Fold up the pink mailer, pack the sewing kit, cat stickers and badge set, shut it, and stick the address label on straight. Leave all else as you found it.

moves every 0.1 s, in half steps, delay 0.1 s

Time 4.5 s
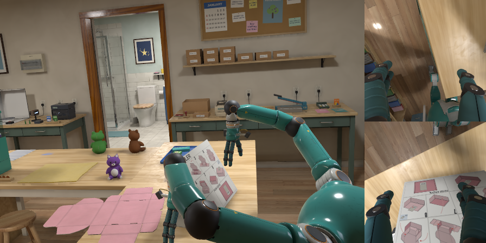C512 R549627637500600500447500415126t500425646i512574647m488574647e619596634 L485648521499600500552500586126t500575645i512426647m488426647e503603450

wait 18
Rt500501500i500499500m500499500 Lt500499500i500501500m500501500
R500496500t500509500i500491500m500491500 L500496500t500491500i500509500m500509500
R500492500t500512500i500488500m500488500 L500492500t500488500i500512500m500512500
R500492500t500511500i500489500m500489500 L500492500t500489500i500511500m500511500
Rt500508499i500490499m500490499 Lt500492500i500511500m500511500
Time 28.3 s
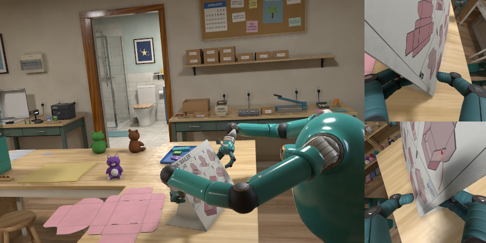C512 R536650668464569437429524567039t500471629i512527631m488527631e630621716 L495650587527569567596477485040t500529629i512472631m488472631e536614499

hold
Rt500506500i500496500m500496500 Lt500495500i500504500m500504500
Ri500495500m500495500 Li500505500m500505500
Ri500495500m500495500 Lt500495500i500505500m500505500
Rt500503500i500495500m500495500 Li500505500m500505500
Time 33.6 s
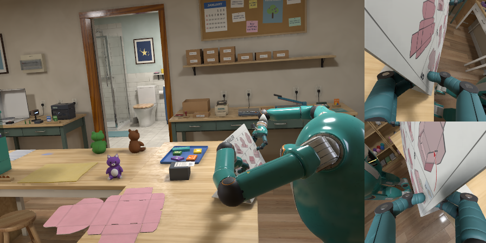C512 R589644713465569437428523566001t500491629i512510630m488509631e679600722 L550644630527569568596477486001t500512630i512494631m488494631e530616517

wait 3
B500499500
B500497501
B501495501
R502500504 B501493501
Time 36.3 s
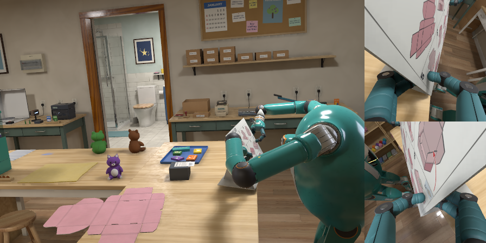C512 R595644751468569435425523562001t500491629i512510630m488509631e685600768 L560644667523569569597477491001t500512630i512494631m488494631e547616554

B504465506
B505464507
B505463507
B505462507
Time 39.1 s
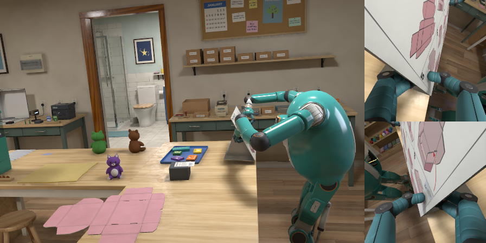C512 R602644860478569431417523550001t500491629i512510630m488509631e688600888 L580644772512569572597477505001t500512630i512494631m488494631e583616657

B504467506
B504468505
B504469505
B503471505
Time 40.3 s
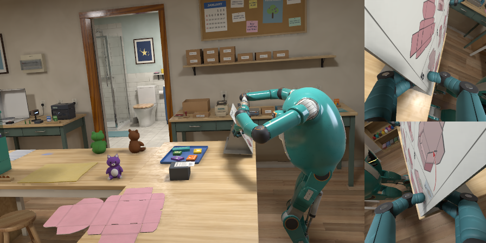C512 R601644893481569430414523546001t500491629i512510630m488509631e686601925 L583644803509569572597477510001t500512630i512494631m488494631e591616689

B502483503
B502485503
B502487502
B501488502
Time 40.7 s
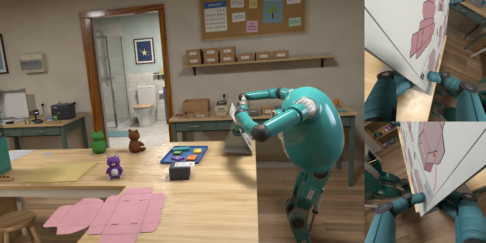C512 R600644900482569430414523545001t500491629i512510630m488509631e685601933 L583644811509569572597477511001t500512630i512494631m488494631e593616696

B501490502
B501492501
B501494501
B501495501
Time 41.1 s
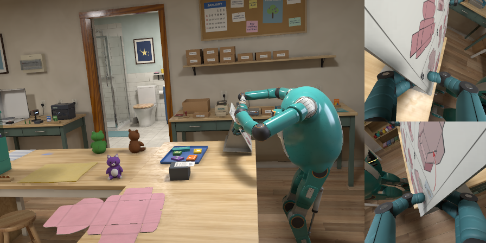C512 R600644904482569430414523545001t500491629i512510630m488509631e685601937 L583644815508569572597477511001t500512630i512494631m488494631e593616700

Rt500507496m500489493 B500497501
hold
hold
hold
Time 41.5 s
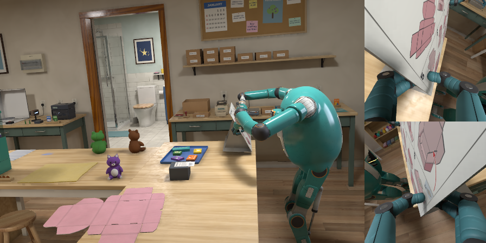C512 R600644906483569430414523545001t500491629i512510630m488509631e684601938 L583644816508569572597477511001t500512630i512494631m488494631e594616701

hold
hold
hold
hold
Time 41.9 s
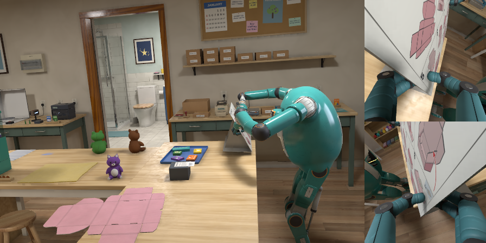C512 R600644906483569430414523545001t500491629i512510630m488509631e684601938 L583644816508569572597477511001t500512630i512494631m488494631e594616701

R500508500 L500508500
R500516500 L500516500
R500520500 L500520500
R500518500 L500518500
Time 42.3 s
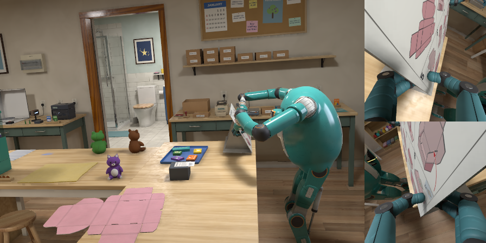C512 R600647905483569430414523545001t500491629i512510629m488509631e684602938 L583647816508569572597477511001t500512629i512494631m488494630e594617701

R500520500 L500520500
R500518500 L500518500
R500512500 L502510499
hold
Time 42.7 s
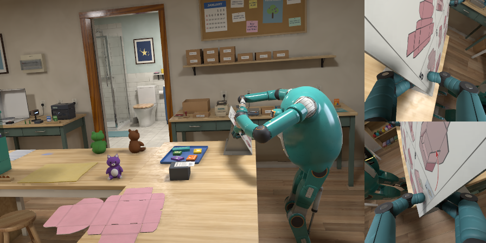C512 R600650905482569430414523545001t500491629i512510630m488509631e684604938 L583650816508568572597477511001t500512629i512494631m488494630e595620701

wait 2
R503506501500500500500t500503499i500497499m500494497 Lt500496497i500504498m500504498
Rt500500501i500499500m500499500 Lt500500501i500501500m500501500
Rt500498500i500501500m500501500 Lt500502500i500499500m500499500
Rt500497500i500503500m500503500 Lt500503500i500497500m500497500
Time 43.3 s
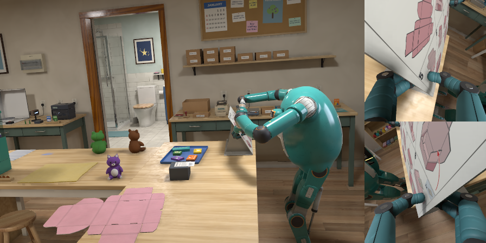C512 R600650905482569430414524545002t500491629i512510630m488509631e684604938 L583650816508569572596476511001t500512629i512493631m488494630e595620701

Rt500496499i500504499m500504499 L503502501t500504500i500496500m500496500
Rt500491500i500508500m500509500 Lt500507500i500490500m500490500
Rt500484501i500516501m500516500 Lt500514501i500483500m500483500
Rt500479503i500523508m500522504 Lt500518503i500478503m500478503
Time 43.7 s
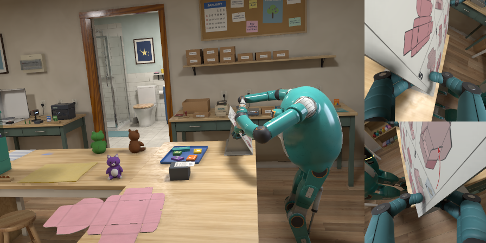C512 R600651906482569430414523545011t500486629i512515630m488514631e684604938 L584651816508569572597477512011t500517629i512489631m488489631e595620701

Rt500480507i500519508m500520507 Lt500518508i500478507m500478507
Rt500487507 Lt500511506m500485507
hold
hold
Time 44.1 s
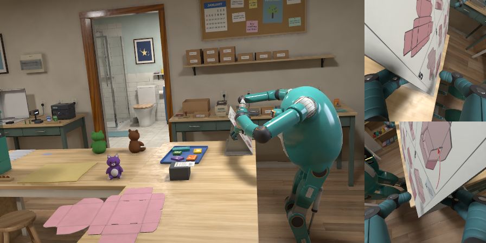C512 R600651905482569430414523545056t500463635i512536638m488536637e684604938 L584651816508569572597477512055t500537636i512465637m488465637e595620701

R500492518 L491492482
R499478553 L479478452
R499462571501498502500t500500499 L473462433500502500500
R501448570501496502500 L475448432499504503500t500501500
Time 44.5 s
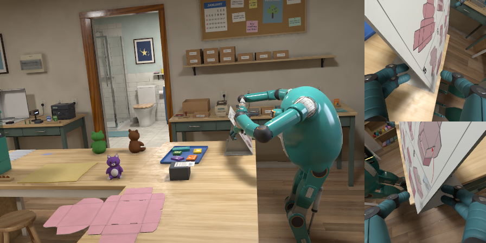C512 R600650909482569430414523545059t500461638i512537638m488538638e684604938 L582649813508569572597477512058t500538637i512462638m488463638e597618697

R506428554506492503500 L485430449497508506500
R510408528510484506500 L501408472494516510500
R515396510512480510500 L511394487490520512500
R515392503512478510500 L513390495490522512500
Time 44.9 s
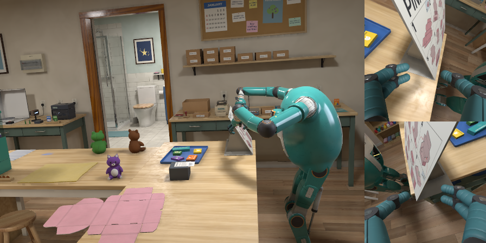C512 R601633922484571432410519540059t500462637i512538638m488538638e681598938 L579633800509571570598482506059t500538637i512462638m488463638e599608690

R512390496514478509500 L511392494491522514500
R505394488514476509500 L502394487491524514500
R497416477515474510500 L493416483490526515500
R486450469517472511500e460486494 L486454487489528517500
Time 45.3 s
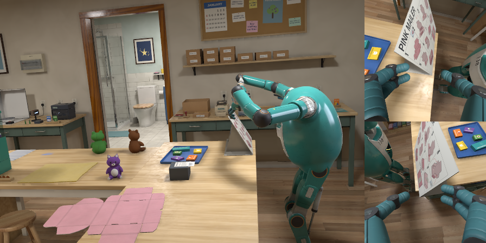C512 R604610921490577437404509526059t500462637i512538638m488538638e677590938 L581610798513577563599492490059t500539637i512462638m488463638e594595696

R478476462518470513500e465482494 L483480489488530520500
R469488455516468514500e464480492 L480488488488532520500
R467496450516468514500e460488492 L476492485487530518500
R467494450518470513500e460488489 L474494484488530520500e491480521
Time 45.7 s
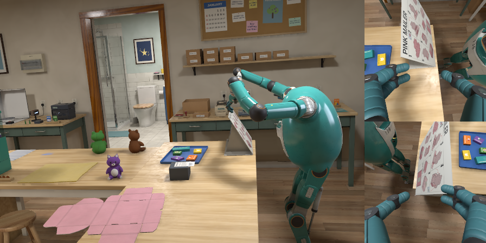C512 R599603914496584446400498504059t500462637i512538638m488538638e668586936 L577603794515584553595503468059t500539637i512462638m488463638e591590702

R466498448518470513500e458490488 L471498484488530520500
R466494448517470516500e461484487 L471492484490530519500
R466498448516470514500e456488485 L472498481489530517500
R466494448516470514500e457482482 L472498481488530520500
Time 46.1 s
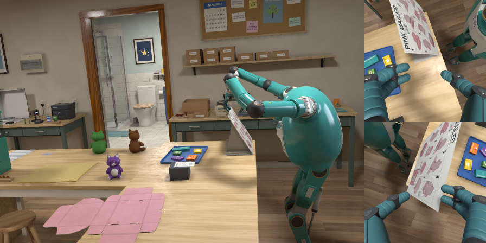C512 R592602903498590457403489480059t500462637i512538638m488538638e659584933 L571602790514590542584512447059t500539637i512462638m488463638e589586706

R466498448518470513500e458484481 L473500483488530520500
R466496448519470515500e460478480 L473494483489530522500e500472509
R467500450516470514500e459482479 L473498483488530520500e504466503
R467496450516470514500e457484475 L472496481488530520500e507462501
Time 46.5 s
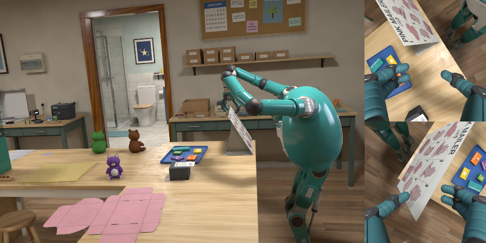C512 R585601892497595469411484457059t500462637i512538638m488538638e650580929 L565601786509595531568517428059t500539637i512462638m488463638e588582709

R466496448516470514500e461478473 L472498481488530520500e507468501
R466496448518470513500e460478471 L472496481488530520500e504478503
R467498447518470513500 L472498481488530520500e504480503
R467498450516470514500 L473498483488530520500e506476499
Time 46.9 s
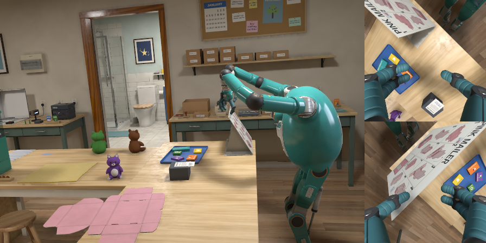C512 R577600881494598481426482436059t500462637i512538638m488538638e641575923 L559600782500598521546518413059t500539637i512462638m488463638e589576709

R467496450517470516500e463486468 L473496483488530520500e507478496
R468500449519470515500e467476468 L472498481488530520500
R467496447519470515500e468478465 L472496481490530519500
R467496447516470514500e465486464 L474498480490530519500
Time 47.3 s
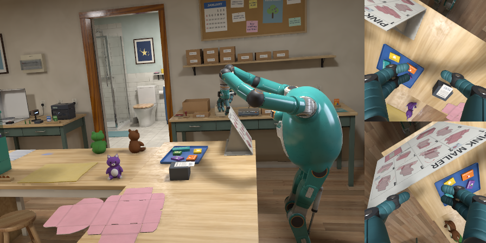C512 R570600870486599492444486418059t500462637i512538638m488538638e632572916 L553600778490599513523515404059t500539637i512462638m488463638e590572709

R467496450516470514500 L474498480488530520500
R468502452518470513500 L473500483488530520500
R468496449516470514500 L473496483488530520500
R468498449516470514500 L474498480488530520500
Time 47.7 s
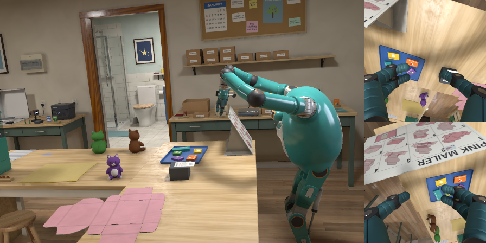C512 R563600859477597501466493406059t500462637i512538638m488538638e624570908 L547600773479597508498508400059t500539637i512462638m488463638e591572707

R475498461515476510500 L480498483491524516500
R488500481
hold
R501500502498500501500
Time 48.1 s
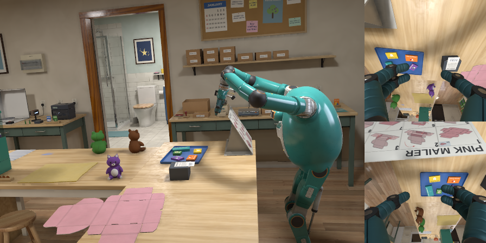C512 R557599851470595506482501402059t500462637i512538638m488538638e620569901 L542599770469595506482500402059t500539637i512462638m488463638e592572705

hold
R500500500
hold
B500501500
B500503500
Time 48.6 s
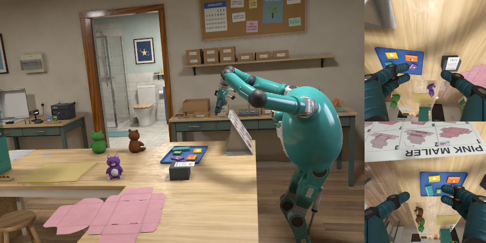C512 R558599851470595506482500402059t500462637i512538638m488538638e620569902 L542599770469595506482500402059t500539637i512462638m488463638e592572705

B501506501
B501508501
B501510501
B501512502
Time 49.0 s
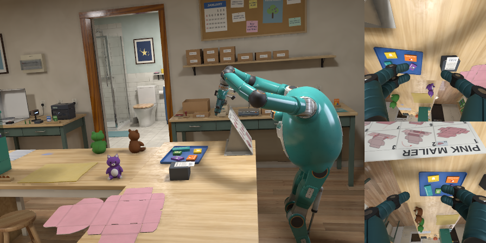C512 R557599849470595505482500402059t500462637i512538638m488538638e619569899 L542599768469595506482500402059t500539637i512462638m488463638e591572703

L500500500 B502514502
B502516502
B502519502
B502521503
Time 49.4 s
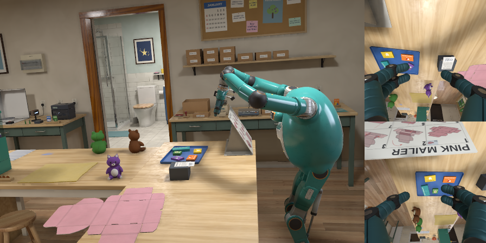C512 R555599843470595505482500402059t500462637i512538638m488538638e617569893 L540599761469595505483500402059t500539637i512462638m488463638e590572697

B502522503
B502524503
B503526503
B503528504
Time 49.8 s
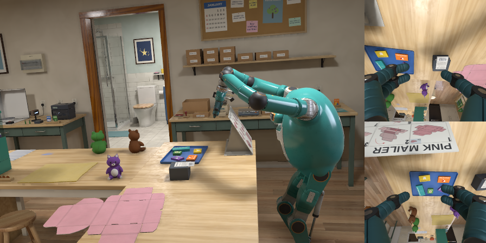C512 R552599832470595505483500401059t500462637i512538638m488538638e613569884 L538599751469595505484500401059t500539637i512462638m488463638e588572687

B503530504
B503531504
B504532504
B504533504
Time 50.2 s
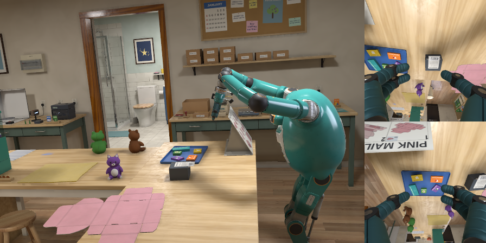C512 R548599818470595505484500401059t500462637i512538638m488538638e609569870 L535599737469595505485500401059t500539637i512462638m488463638e586572673

B504535504
B504536505
B504537505
B504538505
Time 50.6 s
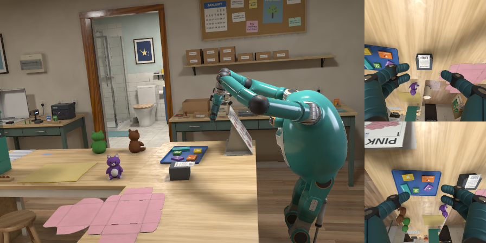C512 R544599804470595504485500401059t500462637i512538638m488538638e603569855 L532599723469595504486500401059t500539637i512462638m488463638e583572658

B504539505
B504540505
B504540505
B504540505
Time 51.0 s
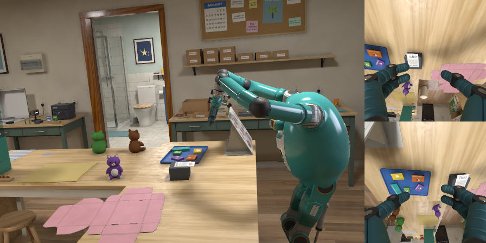C512 R538599784469595504487500401059t500462637i512538638m488538638e598569837 L528599702469595504488500401059t500539637i512462638m488463638e581572640

B504540505
B504540505
B504540506
B504540506
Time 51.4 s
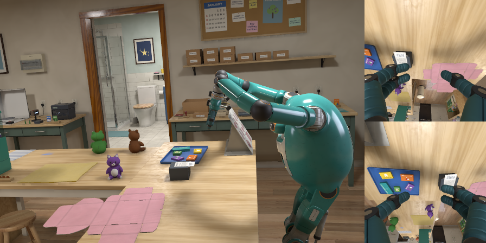C512 R534599765469595503489500401059t500462637i512538638m488538638e592569819 L524599683469595503489500401059t500539637i512462638m488463638e578572621

B504540505
B504540505
B504540505
B504539505
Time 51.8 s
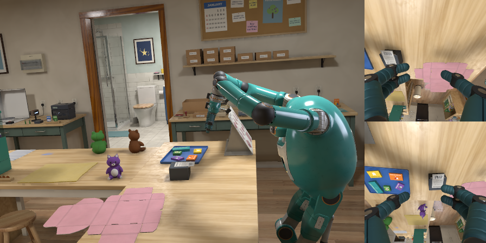C512 R530599748469595503490500400059t500462637i512538638m488538638e587569801 L522599665469595503491500400059t500539637i512462638m488463638e576572603

B504538505
B504537505
B504536504
B504535504
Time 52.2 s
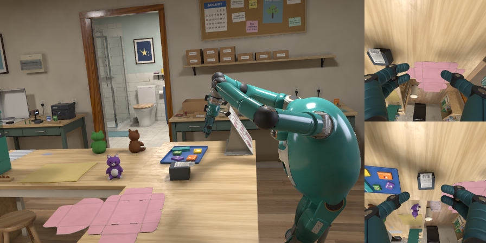C512 R525599727469595502492500400059t500462637i512538638m488538638e582569784 L519599644469595503492500400059t500539637i512462638m488463638e575572585

B504534505
B503533505
B503531504
B503530503
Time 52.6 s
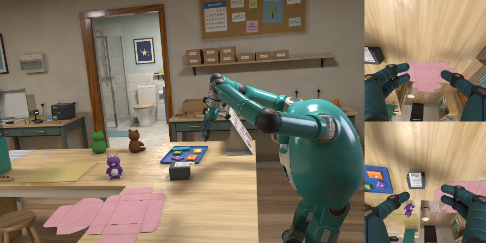C512 R522599712469595502493500400059t500462637i512538638m488538638e578569768 L517599630469595502493500400059t500539637i512462638m488463638e573572569

B503528503
B503526504
B503524504
B502523503
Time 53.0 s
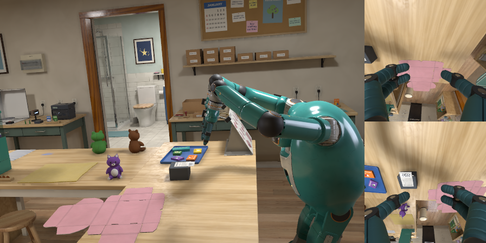C512 R520599697469595502494500400059t500462637i512538638m488538638e575569755 L515599614469595502495500400059t500539637i512462638m488463638e572572556

B502521502
B502519502
B502517502
B502515502
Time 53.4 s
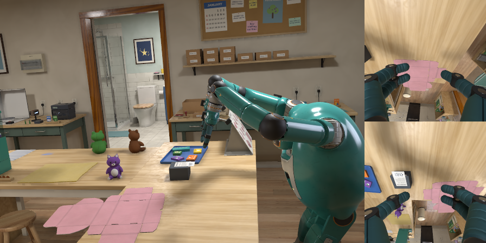C512 R518599686469595502495500400059t500462637i512538638m488538638e573569745 L514599604469595502495500400059t500539637i512462638m488463638e572572546

B501513502
B501510502
B501508501
B501506500
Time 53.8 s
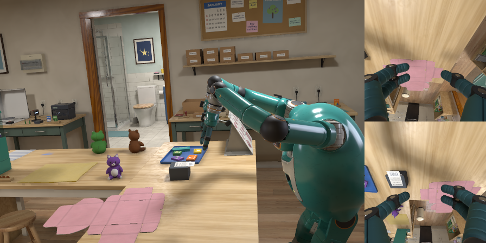C512 R517599680469595501496500400059t500462637i512538638m488538638e572569739 L513599597469595501496500400059t500539637i512462638m488463638e571572540

B500504500
hold
hold
hold
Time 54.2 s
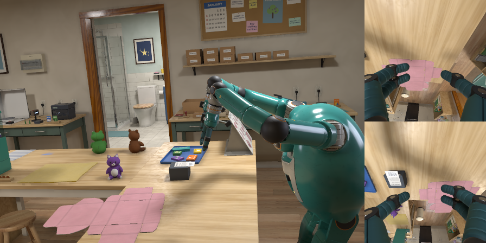C512 R517599678469595501496500400059t500462637i512538638m488538638e571569737 L513599596469595501496500400059t500539637i512462638m488463638e571572538

hold
hold
hold
hold
